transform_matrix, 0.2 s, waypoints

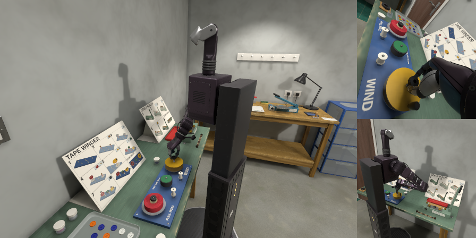R 184 98 99, -1 0 -100, 31 95 0, 12, tips 14 22 104, 14 55 105, 5 38 53, -8 36 47, -18 35 43. Base. Camera -344 758 686, 56 -74 -38, -80 -61 1
matrix: -0.949 0.314 -0.006 0.184 0.314 0.949 0.000 0.098 0.006 -0.002 -1.000 0.099; gripper: 0.012; thumb: 0.014 0.022 0.104; index: 0.014 0.055 0.105; middle: 0.005 0.038 0.053; ring: -0.008 0.036 0.047; little: -0.018 0.035 0.043
base: 0.000 0.000 0.000

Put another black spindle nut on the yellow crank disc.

matrix: -0.949 0.314 -0.007 0.185 0.314 0.949 0.000 0.098 0.007 -0.002 -1.000 0.094; gripper: 0.000; thumb: 0.014 0.038 0.100; index: 0.015 0.039 0.100
